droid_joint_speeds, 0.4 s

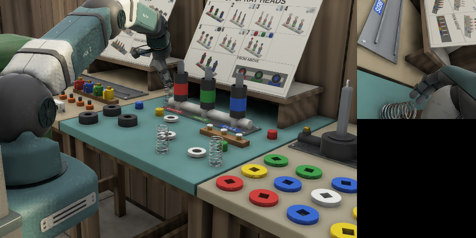R joints -19 64 40 35 -30, 819 253 71, 22 -24 -94, 74 67 0, 40, tips 15 19 125, 24 73 125, 7 74 125. Torso joints 526. Base. Camera -337 -580 413, 78 53 -32, 57 -82 1

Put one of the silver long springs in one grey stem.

[0.00, 0.00, 0.02, -0.02, 0.00, 0.73, 0.000, 0.014, 0.000, 0.000, -0.015, 0.000, 0.000, -0.015, 0.000, 0.000, 0.000, 0.000, 0.000]
